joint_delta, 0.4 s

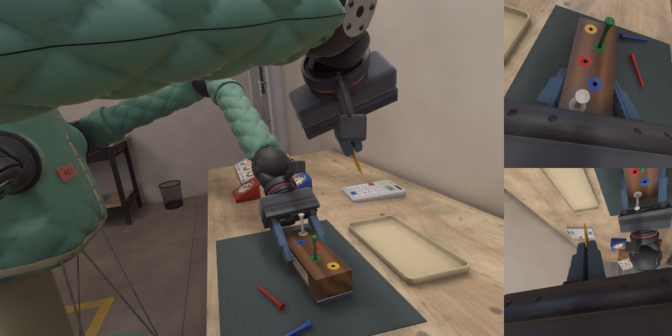R joints -48 105 56 99 -55 61 113, 777 -504 1077, 38 54 -75, -92 22 -31, 4. L joints 109 -6 -120 86 136 -9 155, 714 -446 879, 7 -79 -60, -100 -9 0, 60. Torso joints 535. Camera 585 -874 1163, 11 96 -25, 98 -15 -13

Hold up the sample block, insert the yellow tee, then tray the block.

R504495497503502501521496 L509507512502498486499490
